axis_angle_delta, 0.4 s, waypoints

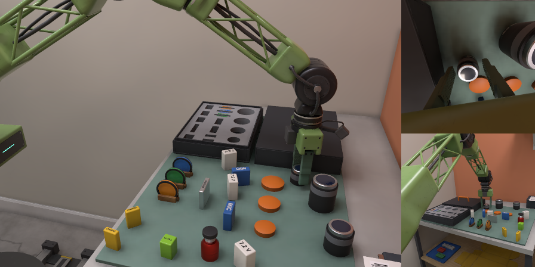R 1047 80 852, 0 0 -100, 16 -99 0, 59. Base. Camera 940 -691 1332, -16 88 -44, 98 18 -1

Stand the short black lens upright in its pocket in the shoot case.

position: 0.0 0.0 0.0; gripper: 1.7
base: 0.0 0.0 0.0
